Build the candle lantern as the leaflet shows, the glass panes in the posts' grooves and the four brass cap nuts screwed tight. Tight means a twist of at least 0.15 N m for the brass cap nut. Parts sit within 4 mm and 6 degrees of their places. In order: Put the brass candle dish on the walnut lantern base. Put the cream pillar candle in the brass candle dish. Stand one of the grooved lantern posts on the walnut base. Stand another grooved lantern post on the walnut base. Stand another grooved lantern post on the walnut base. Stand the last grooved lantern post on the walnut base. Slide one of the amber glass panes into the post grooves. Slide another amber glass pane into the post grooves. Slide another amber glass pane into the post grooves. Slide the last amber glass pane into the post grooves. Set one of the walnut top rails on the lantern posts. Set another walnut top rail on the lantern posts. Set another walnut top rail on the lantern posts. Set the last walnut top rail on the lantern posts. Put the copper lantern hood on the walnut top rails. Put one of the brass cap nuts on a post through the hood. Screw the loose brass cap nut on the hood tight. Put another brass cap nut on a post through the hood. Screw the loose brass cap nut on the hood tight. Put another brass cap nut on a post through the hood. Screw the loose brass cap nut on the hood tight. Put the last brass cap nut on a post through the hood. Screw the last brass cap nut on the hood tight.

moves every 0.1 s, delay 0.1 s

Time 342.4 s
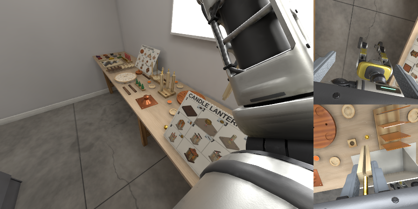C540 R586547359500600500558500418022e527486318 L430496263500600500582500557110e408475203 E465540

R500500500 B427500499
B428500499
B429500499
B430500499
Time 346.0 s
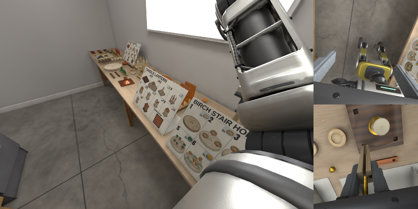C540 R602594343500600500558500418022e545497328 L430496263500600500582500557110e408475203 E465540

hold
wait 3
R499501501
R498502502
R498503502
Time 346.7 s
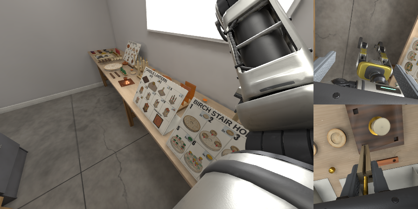C540 R601594343500600500558500418022e545497328 L430496263500600500582500557110e408475203 E465540

R498503502
R499503501
R499504501
R500505500
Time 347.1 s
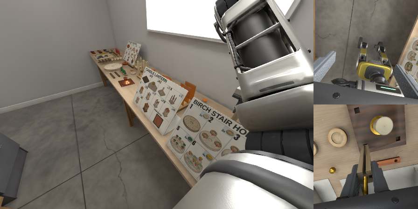C540 R601595344500600500558500418022e545498329 L430496263500600500582500557110e408475203 E465540

R500505500
R500505500
R500505500
R500505500
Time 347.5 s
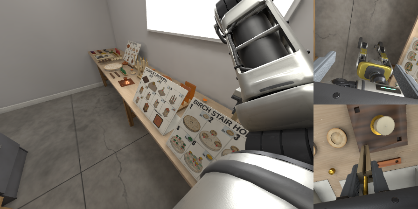C540 R601598344500600500558500418022e546499329 L430496263500600500582500557110e408475203 E465540

R500505500
R500505500
R500505500
R500505500
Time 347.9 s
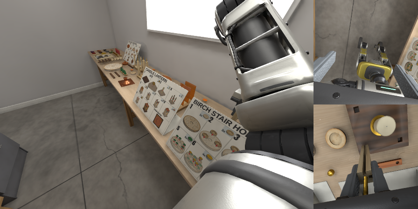C540 R601600344500600500558500418022e546500330 L430496263500600500582500557110e408475203 E465540

R500504500
hold
hold
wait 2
R500501500500500500522
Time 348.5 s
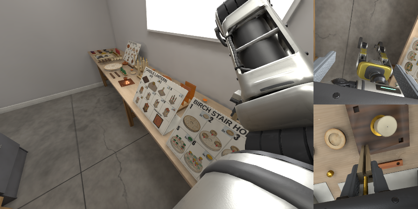C540 R601601344500600500558500418022e547500330 L430496263500600500582500557110e408475203 E465540

hold
hold
hold
R500492500
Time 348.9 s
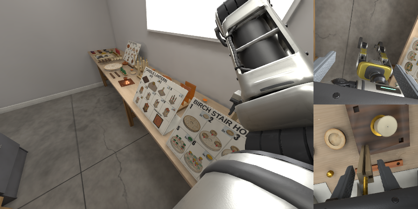C540 R601601344500600500558500418044e547500330 L430496263500600500582500557110e408475203 E465540

R500479500
R499464500
R499453500
R498450506
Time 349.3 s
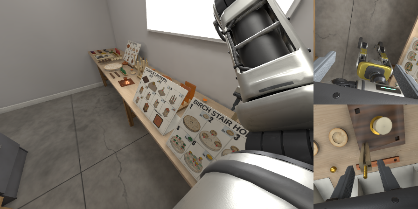C540 R601587344500600500558500418044e542494327 L430496263500600500582500557110e408475203 E465540

R496453516499501501500
R493465529
R490483542500502500500
R487496548500502500500
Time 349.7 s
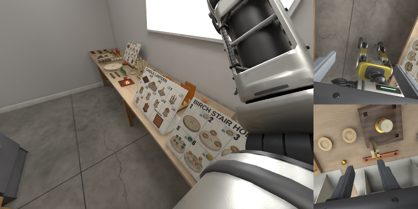C540 R598572356500600500556500417044e537493326 L430496263500600500582500557110e408475204 E465540

R488500546
R491500533500501500500
R496500515
R499500504
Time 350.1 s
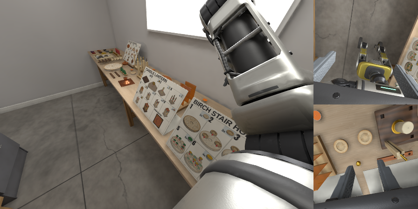C540 R594572370500600499555499416044e537499329 L430496263500600500582500557110e408475203 E465540

hold
hold
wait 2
B503500500
B508500500
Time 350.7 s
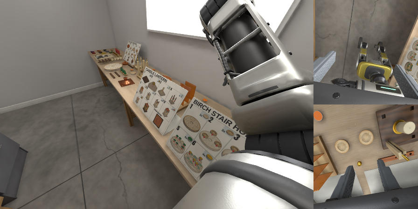C540 R594572370500600500555500416044e537499330 L430496263500600500582500557110e407475204 E465540

B514500500
B520500500
B526500501
B531500501
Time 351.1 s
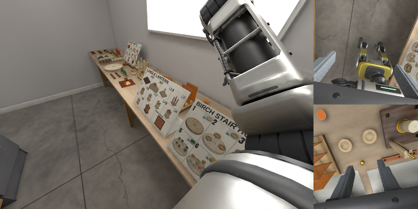C540 R594572370500600500555500416044e536499331 L430496263500600500582500557110e407475205 E465540

B536500500
B541500500
B546500501
B550500501
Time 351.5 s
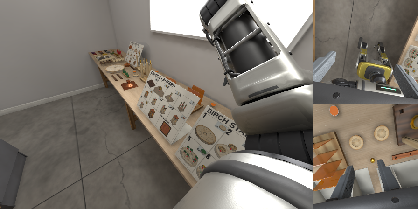C540 R594572370500600500555500416044e536499332 L430496263500600500582500557110e406475206 E465540

B554500501
B558500501
B561500501
B564500500
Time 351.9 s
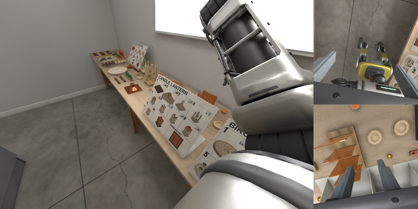C540 R594572370500600500555500416044e535499332 L430496263500600500582500557110e406475206 E465540

B567500500
B570500501
B571500501
B572500501
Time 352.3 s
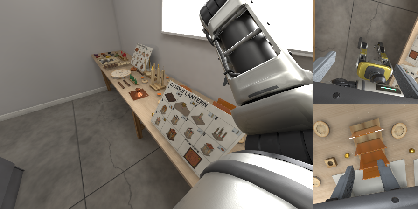C540 R594572370500600500555500416044e535499333 L430496263500600500582500557110e405475207 E465540

B574500501
B575500501
B574500501
B573500501
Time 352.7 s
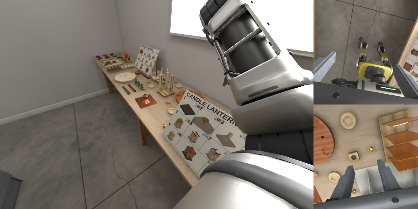C540 R594572370500600500555500416044e535499332 L430496263500600500582500557110e405475207 E465540

B573500501
B572500501
B570500501
B567501501
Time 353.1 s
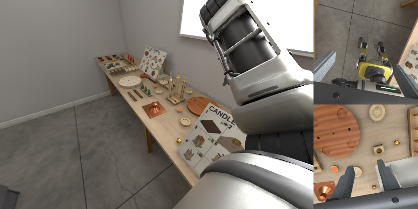C540 R594572370500600500555500416044e535499332 L430496263500600500582500557110e406475206 E465540

B565501501
B562500501
B559499501
B555500501
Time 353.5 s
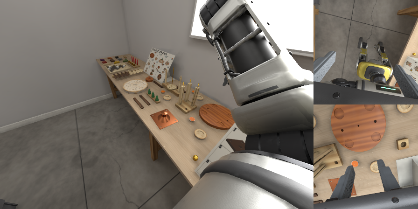C540 R594572370500600500555500416044e536499332 L430496263500600500582500557110e406475206 E465540

B551500500
B546500500
B541500501
B537500501
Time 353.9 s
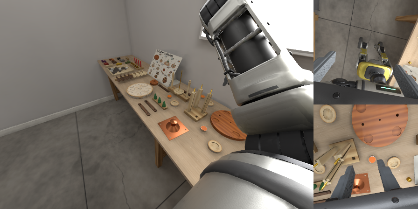C540 R594572370500600500555500416044e536499331 L430496263500600500582500557110e407475205 E465540

B532500500
B526500500
B521500500
B515500500
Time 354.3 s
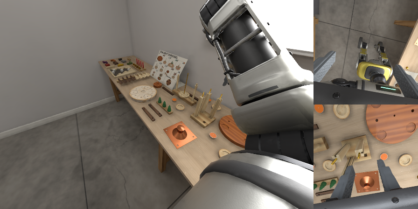C540 R594572370500600500555500416044e537499330 L430496263500600500582500557110e407475204 E465540

B509500500
hold
hold
hold
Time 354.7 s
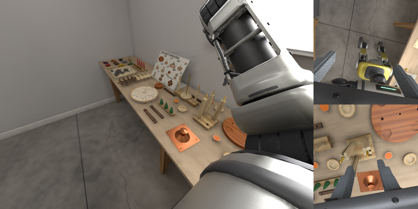C540 R594572370500600500555500416044e538499329 L430496263500600500582500557110e408475203 E465540

hold
hold
hold
hold
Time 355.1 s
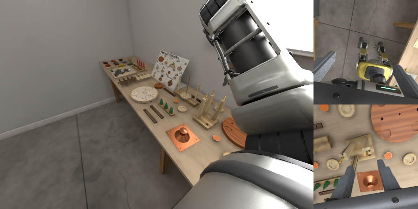C540 R594572370500600500555500416044e537499329 L430496263500600500582500557110e408475203 E465540

R501510500
R502520500
R503523500
R501520500
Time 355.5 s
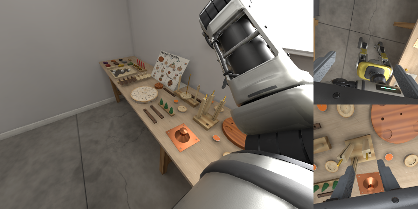C540 R595579370500600500555500416044e538502331 L430496263500600500582500557110e408475203 E465540

R500512500
hold
hold
hold
R500509500
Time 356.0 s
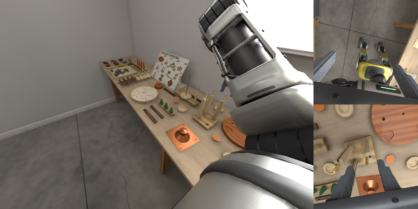C540 R595582370500600500555500416044e539503332 L430496263500600500582500557110e408475203 E465540

R500520500
R501530499500499500500
R501534499
R501531499
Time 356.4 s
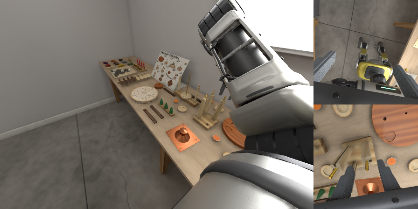C540 R595591370500600500555500417044e540508334 L430496263500600500582500557110e408475203 E465540

R500524499
R500516499501499500500
R500510500
R500505500
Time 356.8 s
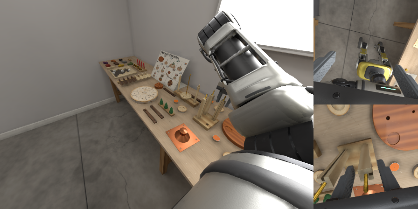C540 R595601369500600500556500417044e541512335 L430496263500600500582500557110e408475203 E465540

hold
hold
hold
R500500500500500500460
R500500500500500500460
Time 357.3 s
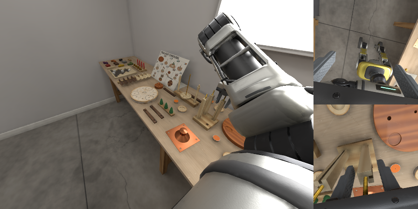C540 R595602369500600501556501417044e541512335 L430496263500600500582500557110e408475203 E465540

R500500500500500500460
R500500500500500500490
R500497500500500500490
R500491500500500500490
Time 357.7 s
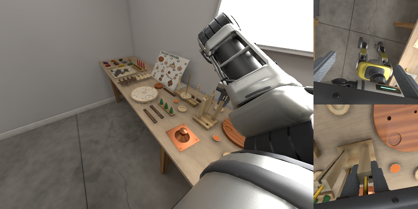C540 R595602369500600501556501417022e541512335 L430496263500600500582500557110e408475203 E465540

R500482500
R500473500
R500463500
R501453500
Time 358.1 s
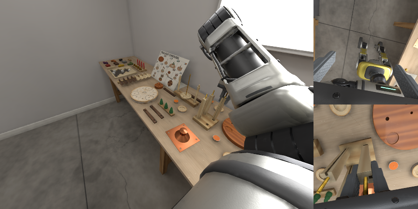C540 R595592369500600501556501417022e539507333 L430496263500600500582500557110e408475203 E465540

R503447499
R505446498
R511448497499499500500
R518451495e514481490
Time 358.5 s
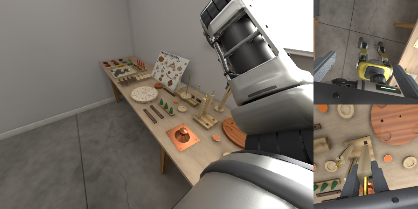C540 R597570369500600501556501417022e539497329 L430496263500600500582500557110e408475203 E465540

R526461492e522485491
R533475490
R528488492
R514496497
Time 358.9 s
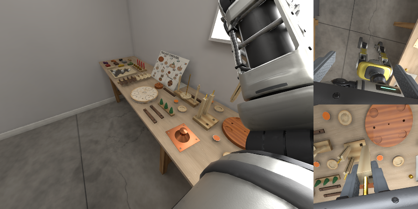C540 R609555365500600500557500418022e549493326 L430496263500600500582500557110e408475204 E465540

hold
R499500500
hold
B498500500
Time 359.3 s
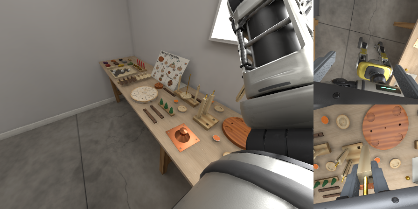C540 R610555365500600500557500418022e550493326 L430496263500600500582500557110e408475203 E465540

B495500500
B489500500
B483500500
B477500499
